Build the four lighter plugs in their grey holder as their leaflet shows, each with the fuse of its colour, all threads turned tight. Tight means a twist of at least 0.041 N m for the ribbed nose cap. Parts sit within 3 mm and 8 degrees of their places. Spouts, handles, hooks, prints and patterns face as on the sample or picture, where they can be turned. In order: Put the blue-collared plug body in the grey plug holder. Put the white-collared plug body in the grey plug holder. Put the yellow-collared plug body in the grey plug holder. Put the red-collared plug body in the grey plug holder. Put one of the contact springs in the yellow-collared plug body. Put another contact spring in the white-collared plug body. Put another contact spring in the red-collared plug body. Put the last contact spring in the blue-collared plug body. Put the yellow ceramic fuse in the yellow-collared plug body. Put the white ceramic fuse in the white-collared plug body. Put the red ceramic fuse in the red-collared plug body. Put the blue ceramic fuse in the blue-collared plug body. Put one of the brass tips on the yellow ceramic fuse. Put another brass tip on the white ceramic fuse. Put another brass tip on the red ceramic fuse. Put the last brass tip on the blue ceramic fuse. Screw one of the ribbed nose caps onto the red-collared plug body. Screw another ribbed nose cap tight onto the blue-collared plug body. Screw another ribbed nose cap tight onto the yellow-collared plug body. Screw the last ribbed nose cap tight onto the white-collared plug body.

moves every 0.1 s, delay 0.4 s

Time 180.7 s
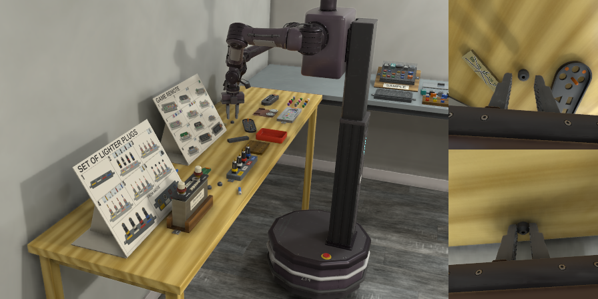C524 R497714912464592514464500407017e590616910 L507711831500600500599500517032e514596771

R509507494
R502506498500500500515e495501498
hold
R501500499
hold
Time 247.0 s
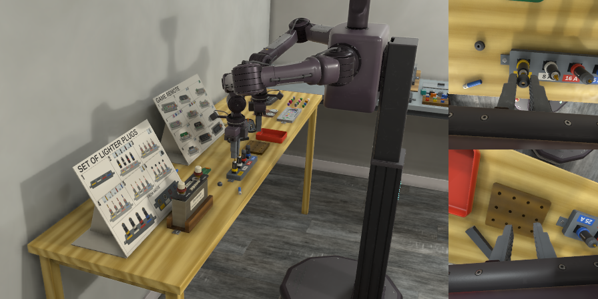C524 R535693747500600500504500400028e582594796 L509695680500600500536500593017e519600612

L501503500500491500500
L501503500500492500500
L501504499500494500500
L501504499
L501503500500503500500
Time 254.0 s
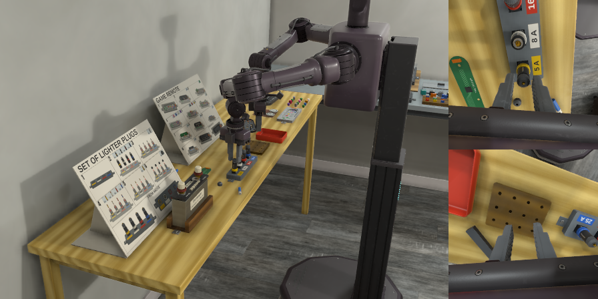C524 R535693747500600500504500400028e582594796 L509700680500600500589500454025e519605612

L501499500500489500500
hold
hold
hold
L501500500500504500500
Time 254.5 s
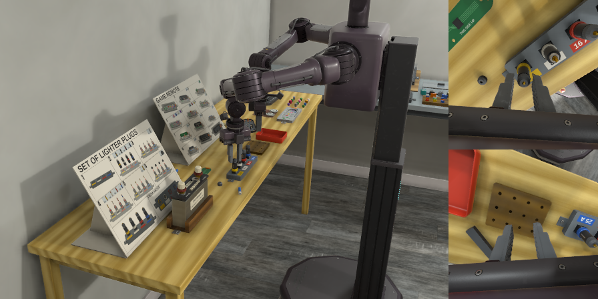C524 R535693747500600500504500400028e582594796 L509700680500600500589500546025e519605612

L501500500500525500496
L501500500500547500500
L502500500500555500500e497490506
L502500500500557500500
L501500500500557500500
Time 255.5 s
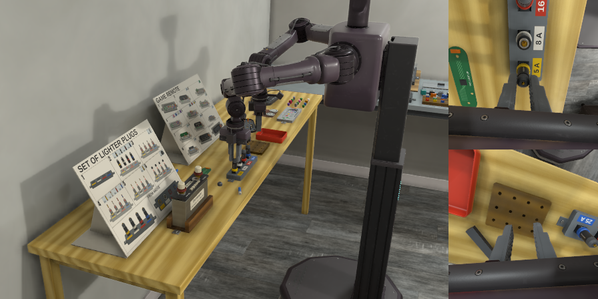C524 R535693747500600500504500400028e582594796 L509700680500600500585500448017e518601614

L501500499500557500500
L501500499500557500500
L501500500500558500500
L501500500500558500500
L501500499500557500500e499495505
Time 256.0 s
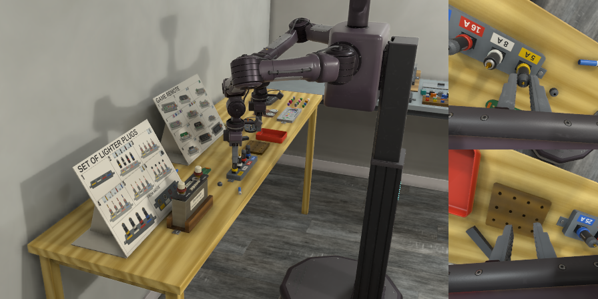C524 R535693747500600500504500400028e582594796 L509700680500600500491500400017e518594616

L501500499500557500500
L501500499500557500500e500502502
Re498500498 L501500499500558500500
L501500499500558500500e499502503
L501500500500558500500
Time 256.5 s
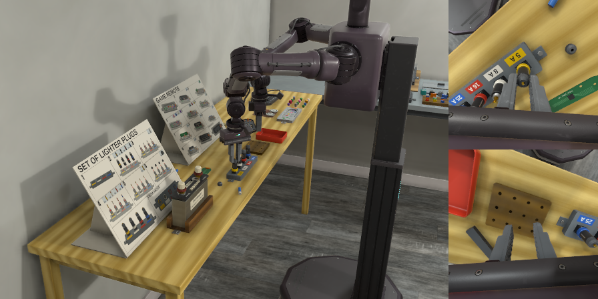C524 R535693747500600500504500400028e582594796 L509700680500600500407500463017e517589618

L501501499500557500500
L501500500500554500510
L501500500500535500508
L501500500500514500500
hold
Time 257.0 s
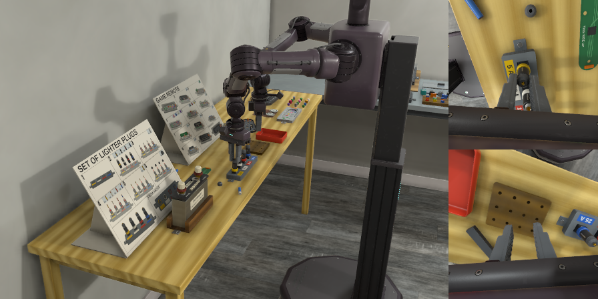C524 R535692747500600500504500400028e581593796 L509700680500600500426500567017e517588619

hold
L501499499500500501500
hold
hold
hold
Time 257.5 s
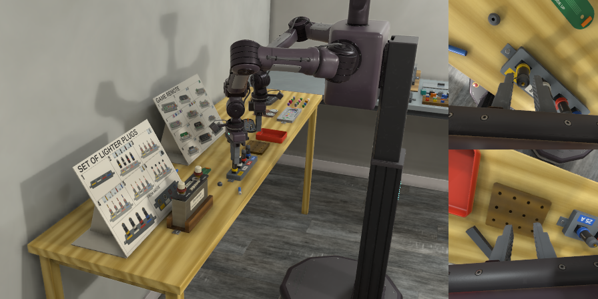C524 R535693747500600500504500400028e582593796 L509700680501600500471500596025e517585621

L500499500500475500500
L500498500500451500500
L501499500500443500500
L501499500500442500500
L501499500500442500500
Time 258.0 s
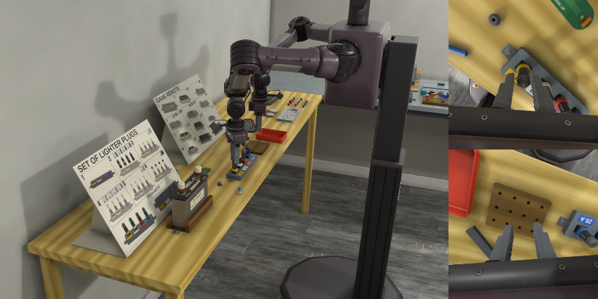C524 R535693747500600500504500400028e582593796 L509700680500600500466500594025e517585621

L501499500500442500500e500510497
L501500500500442500500
L501500500500443500500
L501499499500443500500
L502499499499442500500
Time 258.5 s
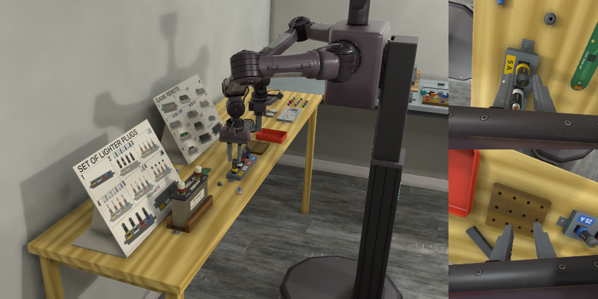C524 R535693747500600500504500400028e582593796 L509700680500600500401500512025e517593617

L501500500499442500500e501510499
L501500500500442500500
L501499500500442501500
L501499500499442501500e501508500
L501499500500442500500
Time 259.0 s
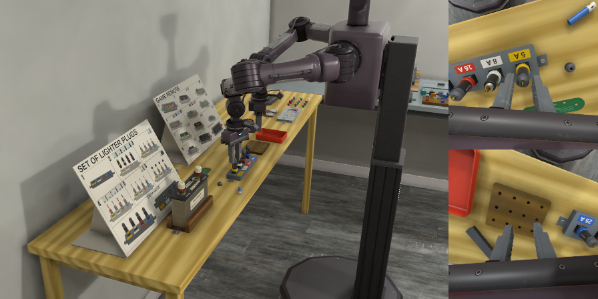C524 R535693747500600500504500400028e582593796 L509700680501600500445500416025e518599614

L501500500500443500500
L502500499500443500500e501507501
L501499500500442500500e499499503
L501499500500442500500
L501499500499442500500e499500503
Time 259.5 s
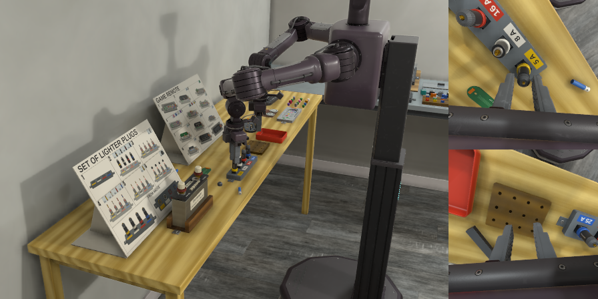C524 R535693747500600500504500400028e582593796 L509700680500600500551500414025e519604612

L501499500499442500500e498497504
L501499501500446500489
L502500500500467500500
L501499499500489500500
hold
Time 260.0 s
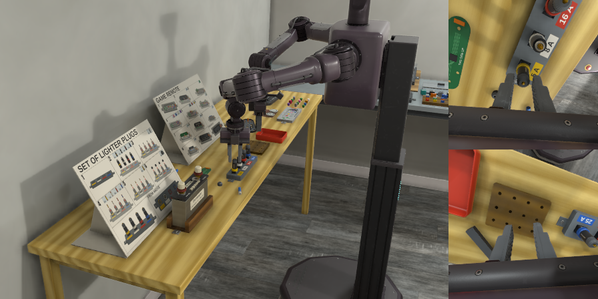C524 R535693747500600500504500400028e581593796 L509700680500600500600500508025e520605612

hold
hold
L501500500500504500496
L501500500500524500500
L501499499500546501500e497491506
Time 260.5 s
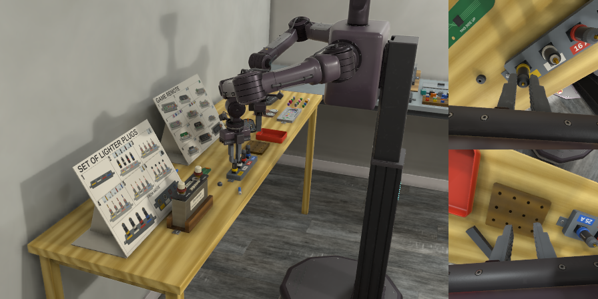C524 R535693747500600500504500400028e582593796 L509700680501600500588499547017e520606612

L501500499500556501500
L501500500500558500500
L501500500500558500500
L501500499500557500500e497489506
L501500499500557500500
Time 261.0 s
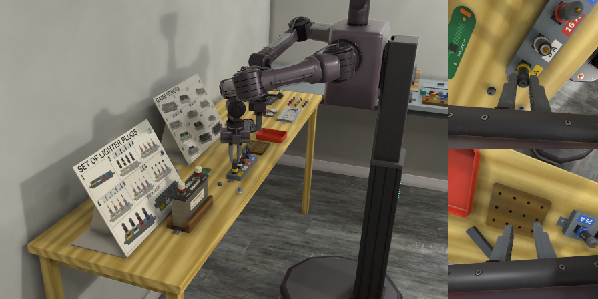C524 R535693747500600500504500400028e582593796 L509700680500600500600500501017e519604612

L501500499500557500500
L501500500500557500500
L501500500500558500500e498489507
L501500500500558500500
L501500499500557500500
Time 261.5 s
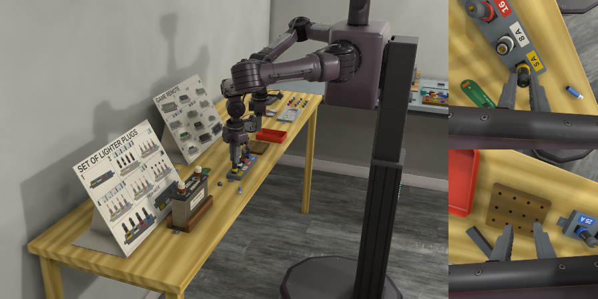C524 R535693747500600500504500400028e582593796 L509700680500600500545500411017e518599614

L501500499500557500500e498487507
L501500500500558500500
L501500500500558500500
L501500499500557500500e499496505
L501500499500557500500e500502501
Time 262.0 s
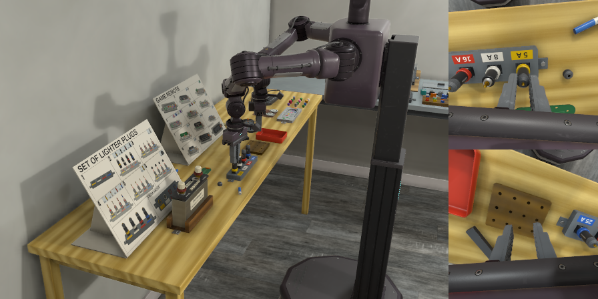C524 R535693747500600500504500400028e581592796 L509700680500600500440500420017e517593617

L501500499500558500500e500504501
L501500499500558500500
L500500500500557499500e499499503
L501500500500558500500
L501500500500554500510
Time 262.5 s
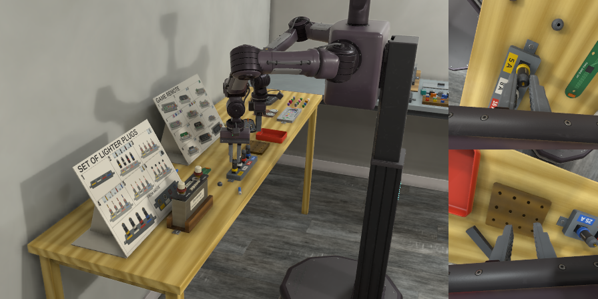C524 R535693747500600500504500400028e581593796 L509700680500600500402500518017e517589619

L501500499500534500508
L501500499500514500500
hold
hold
hold
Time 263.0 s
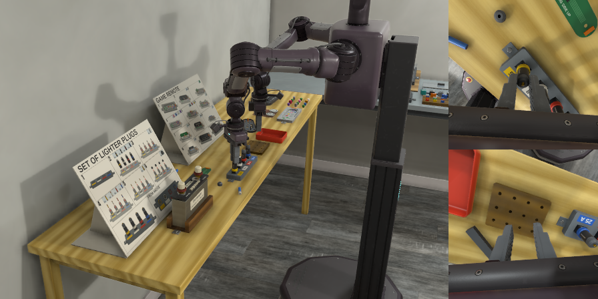C524 R535693747500600500504500400028e581593796 L509700680500600500465500594017e517587620

hold
L501498501500475500500
L501498501500450501500
L501499499500443501500
L501500499500443500500
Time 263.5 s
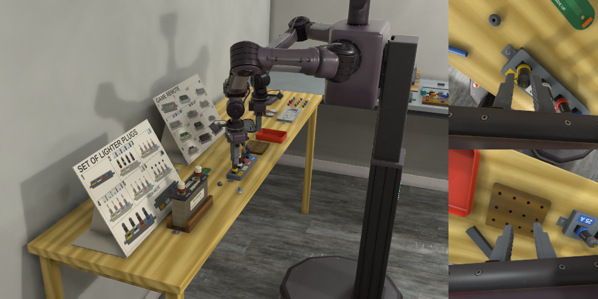C524 R535693747500600500504500400028e581593796 L509700680500600500471500596025e517586621

L501500499500442500500
L501499500500442500500e501511496
L501499500500442500500
L501500500500442500500
L501500500500442500500
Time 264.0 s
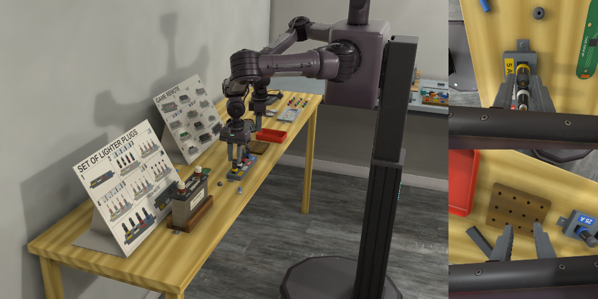C524 R535693747500600500504500400028e582593796 L509700680500600500406500534025e517592617

L501499500500442500500e501510498
L501499499500442501500
L501499500500442501500
L501499500500442500500e501509501
L501500500500442500500
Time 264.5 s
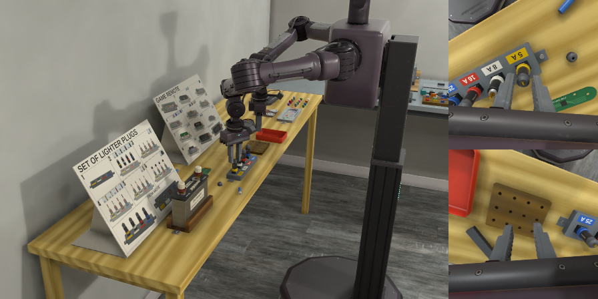C524 R535693747500600500504500400028e581593796 L509700680500600500428500430025e518599614

L501499500500442500500
L502499500500442500500e501508501
L502500500500443500500e499499503
L501500500500443500500
L501499500500442500500e499500503
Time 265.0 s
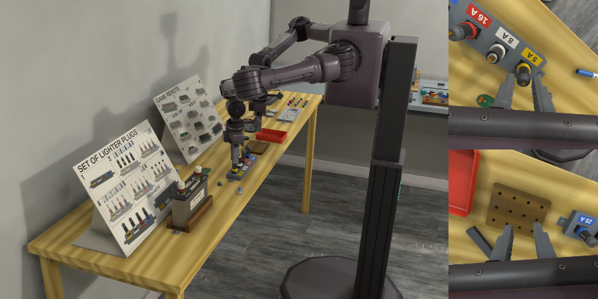C524 R535693747500600500504500400028e582593796 L509700680500600500531500405025e519604612

L501499499500442500500e499499503
L501499500500442500500
L501500500500442500500e499499503
L501500500500442500500
L501498500500446500489e500503501
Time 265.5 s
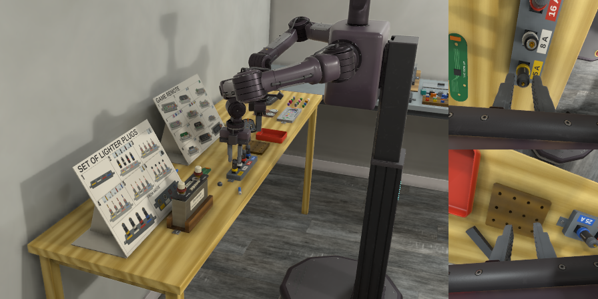C524 R535693747500600500504500400028e582593796 L509700680500600500599500486025e520605612

L502499499500467500500
L501499500500489500500
hold
L501499500500504500500
L501500500500524500500
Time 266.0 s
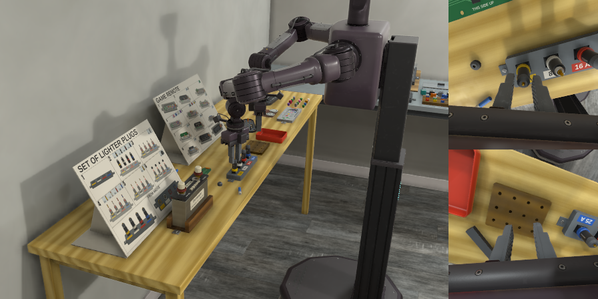C524 R535693747500600500504500400028e582593796 L509700680500600500563500578025e520606612

L501500500500546500496
L501500500500556500500e497490505
L501500500500557500500
L501500500500557500500
L501499499500558500500e498491504
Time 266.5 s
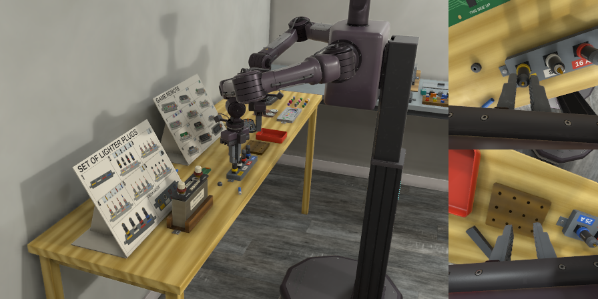C524 R535693747500600500504500400028e582593796 L509700680500600500578500563017e520606612

L501499499500559500504
L501499500500558500500e497488507
L501500500500558500506
L501500500501559500500
L501499500501558500500e498489507
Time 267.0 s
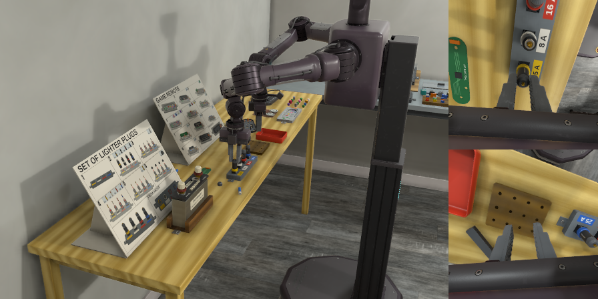C524 R535693747500600500504500400028e581593796 L509700680500600500592500460018e519601614

L501499499500557500500
L501499500500558500500
L501500500500558500500e498487509
L501500499500558500500
L501499499500558500500e499496504
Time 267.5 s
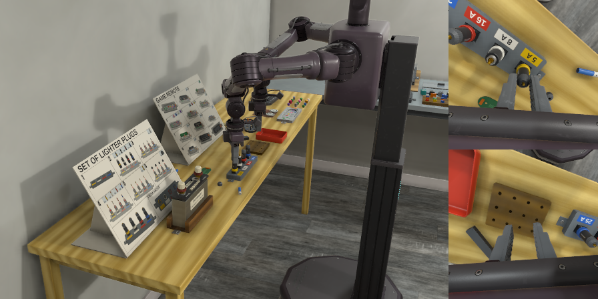C524 R535693747500600500504500400028e582593796 L509700680500600500506500400018e517594616

L501499499500558500500
L501500500500558500500e500502501
L501500500500558500500
L501499499500558500500e500503499
L501499500500559500500e499502500
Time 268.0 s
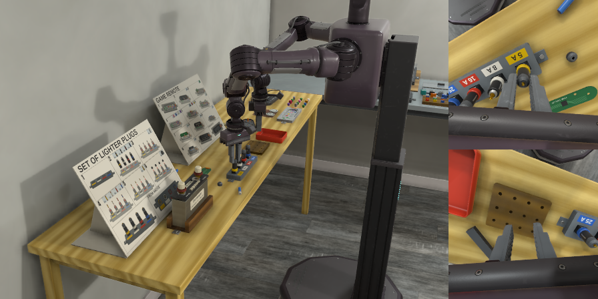C524 R535692747500600500504500400028e581592796 L509700680500600500414500449018e517589619

L501499499500554500500e500502501
L501500500500534500500
hold
L501500500500503500500
hold
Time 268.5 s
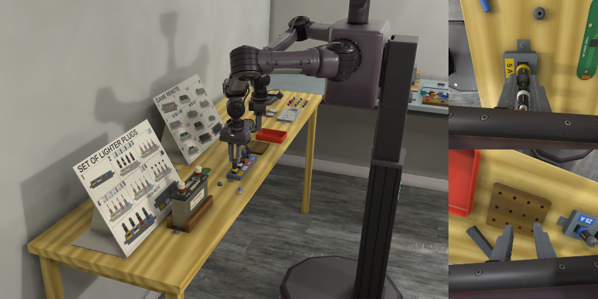C524 R535692747500600500504500400028e581592796 L509700680500600500415500553018e517589619

hold
hold
L501499500500522500500
L501499500500541500500
L501499500500530500500
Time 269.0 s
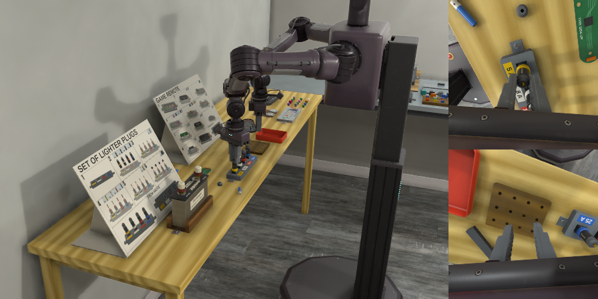C524 R535693747500600500504500400028e582593796 L509700680500600500427500568017e517589619

hold
hold
hold
L501499499500501500511
hold
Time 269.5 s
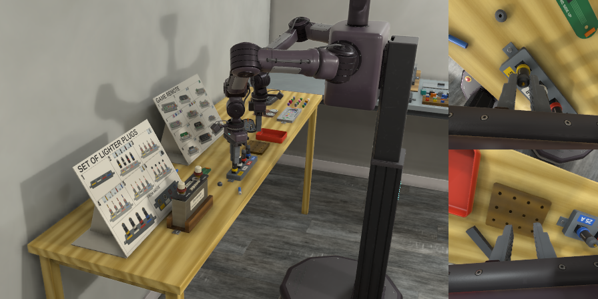C524 R535693747500600500504500400028e582593796 L509700680500600500459500591017e517587621

hold
hold
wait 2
L501495500
L501487500500498500500
L501484500500489500500
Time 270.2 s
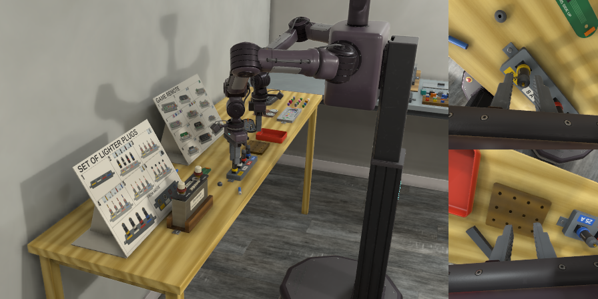C524 R535693747500600500504500400028e582593796 L509700680500600500459500591028e517587620

L500487499500474500500
L499491497500462500500
L498495495500455500500
L497497494500452500504
L496499494500451501500e501507493
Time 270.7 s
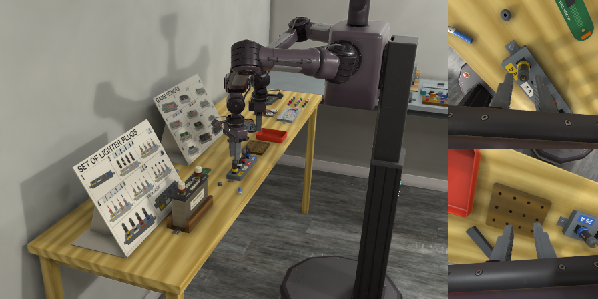C524 R535693747500600500504500400028e582593796 L509695680500600500448500585028e517585619

L496500493500451501500e501506496
L495501493500451500500
L495502493500451500500
L496502493500452500500
L496501493500452500500
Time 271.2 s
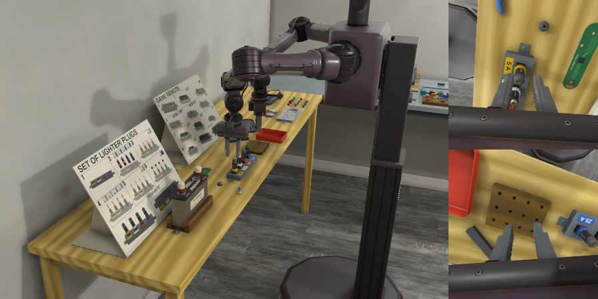C524 R535693747500600500504500400028e582593796 L507694677500600500401500514028e518589613

L496501493500451500500
L496502493500451501500e502508495
L496504493500451501500e501506498
L495504493500452500500
L496504493500452500500
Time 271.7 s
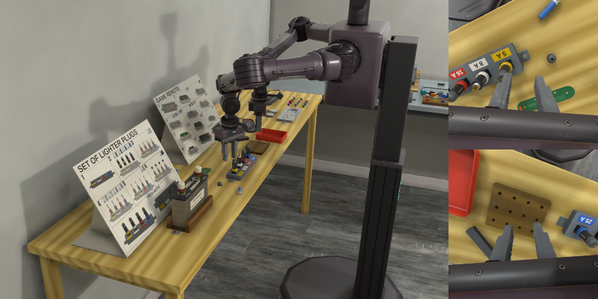C524 R535693747500600500504500400028e582593796 L504695673500600500431500428032e520594609

L496504493500451500500
L496504493500451500500
L496504493500451500500
L496504494500452500500e501505499
L496504494500452500500
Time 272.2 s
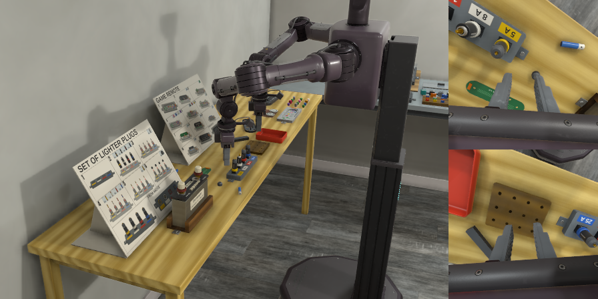C524 R535693747500600500504500400028e582593796 L501697669500600500518500402032e521598605

L496505494499451500500
L496506493499451500500
L497506495500451500500
L497507495500451501500
L498508496500452501500e501507501
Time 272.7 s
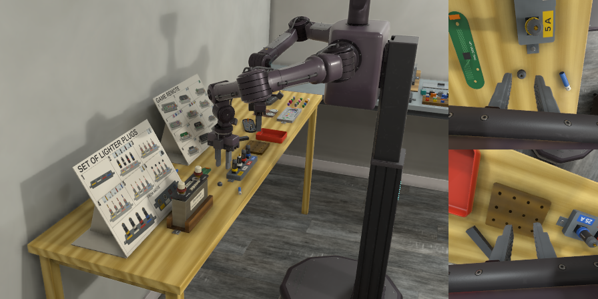C524 R535693747500600500504500400028e582593796 L498700665500600500590500457032e523602602

L498509496500453500500
L499510497500454500500
L500511499500463500500
L501512500500478500500
L501509500500490500500
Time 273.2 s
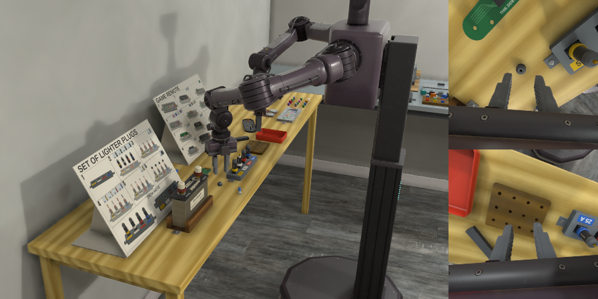C524 R535693747500600500504500400028e582593796 L496704662500600500588500547032e525607601

L501503500
hold
L501499500500500501500
hold
hold
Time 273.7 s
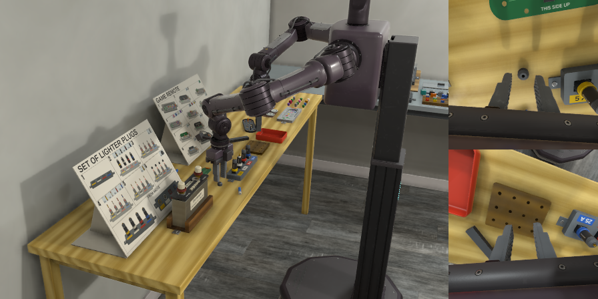C524 R535693747500600500504500400028e582593796 L495710662501600500556500583032e526612601

L501506500
L501512500
L502512500
L502509500
L501505500
